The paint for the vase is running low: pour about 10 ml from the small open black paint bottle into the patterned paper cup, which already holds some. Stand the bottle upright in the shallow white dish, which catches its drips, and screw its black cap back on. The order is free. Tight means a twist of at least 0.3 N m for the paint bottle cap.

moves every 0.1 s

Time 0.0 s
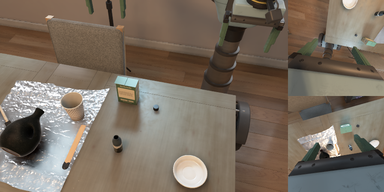C549 R466611436501600500597500474110e474566510 L568602377499600499403499526110e637560403

hold
hold
R498502502500499500500
R496506504500498499500
R494511506499496498500e498508506
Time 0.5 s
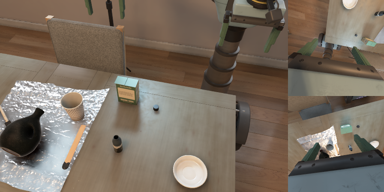C549 R465613438502600500597499476110e474568511 L568602377499600499403499526110e637560403

R492515508499494498500e497511508
R492518509499492498500e496515509
R493523508499490497500e495519509
R494528508499488496500e494524508
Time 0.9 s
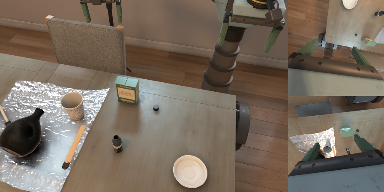C549 R462622441506600499599494490110e472574515 L568602377499600499403499526110e637560403

R496533506499486496500e494528507
R501537503498483496500
R506539499497480495500e495531502
R511540494497477495500e494535496
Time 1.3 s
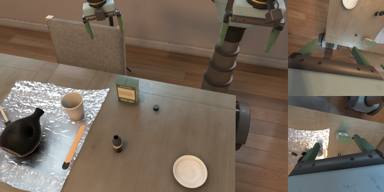C549 R463639442514599498597487518110e469588517 L568602377499600499403499526110e637560403

R516541489497474496500e495535489
R522540483496472496500e495535485
R528539479495469496500e497534481
R532534474494467498500e498527474
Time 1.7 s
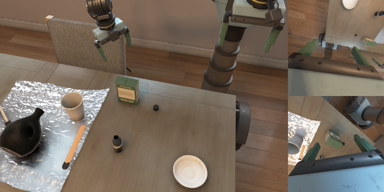C549 R474656434521598499578484560110e468603510 L568602377499600499403499526110e638560403

R536529471494466499500e499522470
R538524471494465500500e501520467
R538520471494464502500e502515467
R537516472494464503500e503509465
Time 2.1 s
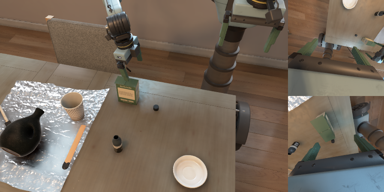C549 R491666421519598501535492593110e468612496 L568602377499600499403499526110e637560403

R536511474495465504500e505507463
R532508477495467505500e506502465
R529505479495470505500e506497468
R525503482496472506500e506495471
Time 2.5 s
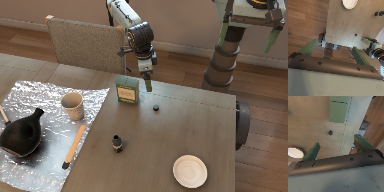C549 R505669411511599502486499599110e470613481 L568602377499600499403499526110e637560403

R521502484497475506500e506494475
R517501487497479506500e506493478
R513500490498483505500e505494483
R509499493499487504500e504495487
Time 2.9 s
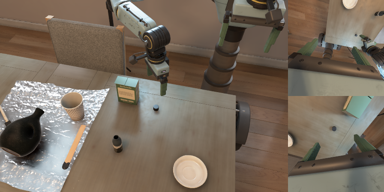C549 R512670406502600501457500590110e473610471 L568602377499600499403499526110e637560403

R505499495499491503500e503496491
R503500498499495501500e502498495
hold
hold
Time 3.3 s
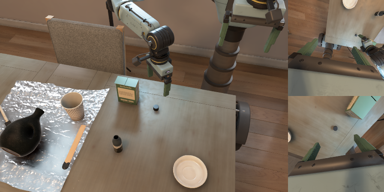C549 R513670405500600500451500587110e474609469 L568602377499600499403499526110e637560403

R500503500500501500460
R500519499500500500460
R500536499500500500460
R499544500500500500460
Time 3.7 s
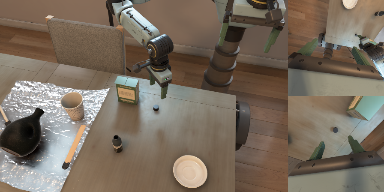C549 R513680405500600500451500587069e475613468 L568602377499600499403499526110e637560403

R500543500500500500470
R500534500
R500524500
R500514500
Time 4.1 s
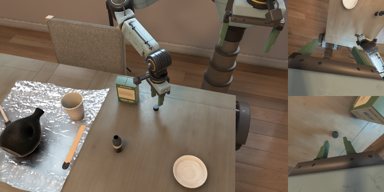C549 R513694405500600500451500587046e476619467 L568602377499600499403499526110e637560403

R500506500
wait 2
R500500500
hold
R500502500
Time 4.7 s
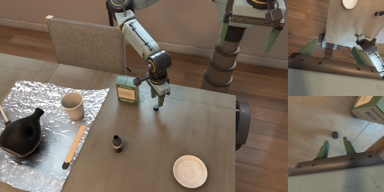C549 R513695405500600500451500587046e477620467 L568602377499600499403499526110e637560403

R498510498
R496518497
R497520497
R499517499
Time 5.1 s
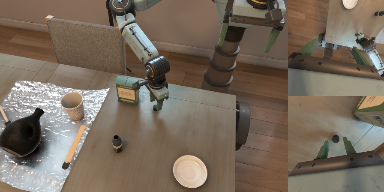C549 R512701404500600500451500587046e478622466 L568602377499600499403499526110e637560403

R500513500
R499509500
R499505500
hold
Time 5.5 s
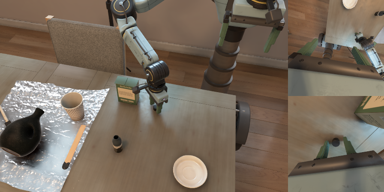C549 R512705404500600500451500587046e479624466 L568602377499600499403499526110e637560403

hold
R501500500500500500493
hold
R500500500500500500493
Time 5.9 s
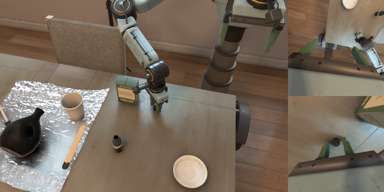C549 R512705404500600500451500587038e479624466 L568602377499600499403499526110e637560403

R500500500500500500493
hold
R500500500500500500493
hold
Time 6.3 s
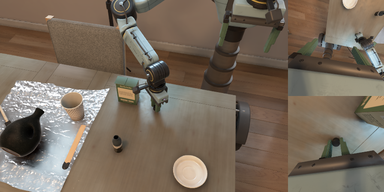C549 R512705404500600500451500587025e479624466 L568602377499600499403499526110e637560403

R500500500500500500493
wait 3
R500500500500500500493
hold
hold
R506484501e497489498
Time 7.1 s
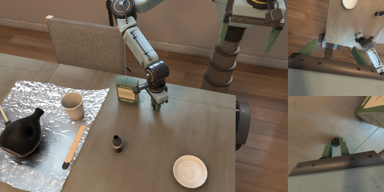C549 R512705404500600500451500587023e479624466 L568602377499600499403499526110e637560403

R516470501e497486496
R531476502
R546492503
R552499503
